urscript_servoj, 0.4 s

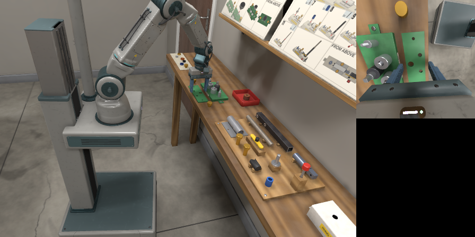R joints -4 31 32 113 -25 43 -51, 462 226 29, 0 -1 -100, -98 -21 0, 67. Torso joints 448. Base. Camera 248 -942 679, 8 81 -58, 100 -6 6
servoj([-0.0675, 0.5477, 0.5638, 1.9641, -0.4296, 0.7580, -0.8939])
rq_move(100)
set_torso([0.448])
set_base([0.000, 0.000, 0.0000])

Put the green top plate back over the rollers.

servoj([-0.0824, 0.5770, 0.5423, 1.9721, -0.4538, 0.7223, -0.8762])
